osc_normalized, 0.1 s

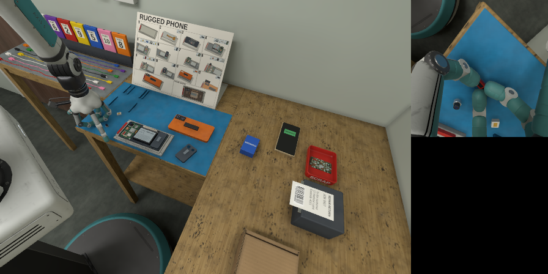R 340 303 4, 0 0 -100, 99 14 0, 11, tips 0 -13 133, 113 -37 129, 8 11 134, -9 12 133, -112 -36 130. Base. Camera 235 -355 604, 47 40 -79, 69 -72 4

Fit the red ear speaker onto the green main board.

[0.000, 0.000, 0.018, 0.000, 0.000, 0.000, 0.90, 0.000, 0.000, 0.000, -0.006, 0.001, 0.003, 0.000, 0.000, 0.000, 0.000, 0.000, 0.000, 0.007, 0.004, 0.004, 0.000, 0.000, 0.000]
